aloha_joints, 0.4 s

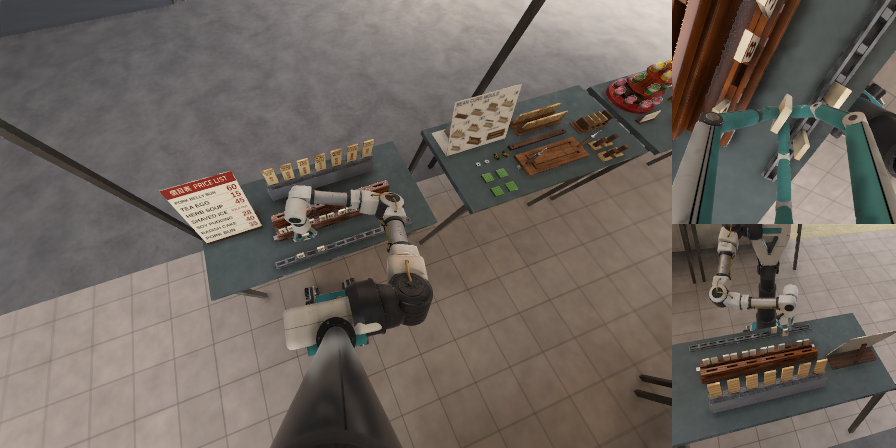R joints 61 18 -77 100 -117 97 69, 397 63 108, 0 0 -100, -99 -13 0, 13, tips 0 -13 200, 12 7 199, -12 6 200. Torso joints 479. Base. Camera 32 -16 1158, 35 -7 -93, -20 -98 0
[1.062, 0.307, -1.352, 1.738, -2.048, 1.696, 1.213, 0.08, 0.000, -0.013, 0.200, 0.012, 0.007, 0.199, -0.012, 0.006, 0.200, 0.479, 0.000, 0.000, 0.000]

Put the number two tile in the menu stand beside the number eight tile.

[1.110, 0.259, -1.327, 1.498, -2.034, 1.643, 1.032, 0.00, 0.000, -0.008, 0.199, 0.009, 0.002, 0.199, -0.010, 0.003, 0.199, 0.479, 0.000, 0.000, 0.000]
